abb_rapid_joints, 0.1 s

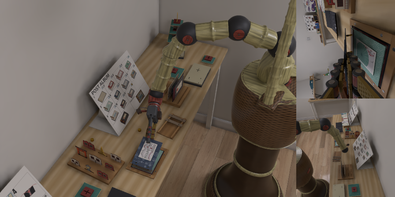R joints -32 69 21 74 87 71 112, 405 541 81, -46 83 -32, 7 -33 -94, 4. Torso joints 412. Base. Camera -338 1459 1447, 46 -57 -67, -79 -62 -1
MoveAbsJ [-31.7,69.3,20.5,74.5,87.3,71.3,111.8], vmax, fine, tool0;
g_MoveTo 4.0;
Set_torso [411.9];
Set_base [0.0,0.0,0.0];

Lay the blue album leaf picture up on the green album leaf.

MoveAbsJ [-31.7,69.7,20.5,74.1,87.3,71.2,111.7], vmax, fine, tool0;
g_MoveTo 0.1;
